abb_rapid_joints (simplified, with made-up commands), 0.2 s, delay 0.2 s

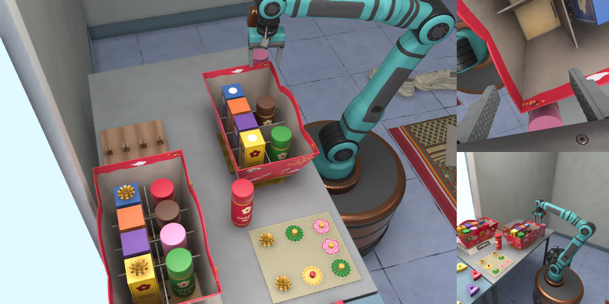R joints 28 -24 106 1 98 93, 364 -156 217, 0 1 -100, 86 -51 0, 78. Base. Camera 1160 734 1188, -38 -51 -77, -81 59 1
MoveAbsJ [27.9,-23.6,106.0,0.8,97.7,93.0], v10, fine, tool0;
g_MoveTo 77.7;
Set_base [0.0,0.0,0.0];

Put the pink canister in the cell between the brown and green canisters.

MoveAbsJ [45.6,-23.4,107.8,-0.1,95.4,79.2], v400, fine, tool0;
Set_base [0.1,0.0,0.0];
